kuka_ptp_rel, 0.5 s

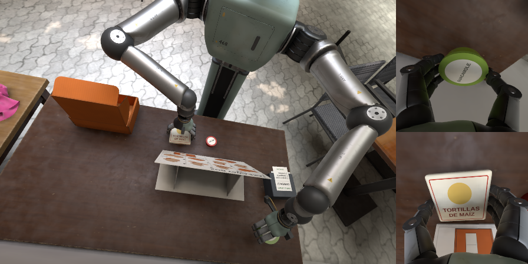R joints 85 24 -113 114 -69 -15 68, 395 -89 34, 0 -1 -100, -35 94 -1, 106, tips 0 -65 145, 23 58 147, 0 58 147, -23 58 147. L joints 97 40 -120 69 -61 1 67, 677 404 114, 21 13 -97, -59 80 -2, 82, tips 0 53 145, 23 -42 146, 0 -46 146, -23 -42 147. Torso joints 758. Base. Camera 825 26 883, -49 -4 -87, -37 92 16

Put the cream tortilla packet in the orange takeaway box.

R: PTP_REL {A1 14.25, A2 1.29, A3 -0.14, A4 9.14, A5 -1.51, A6 9.67, A7 -12.10}
R: GRIP(91.0)
L: PTP_REL {A1 11.49, A2 -1.80, A3 1.81, A4 6.83, A5 -10.38, A6 4.17, A7 3.95}
L: GRIP(67.1)
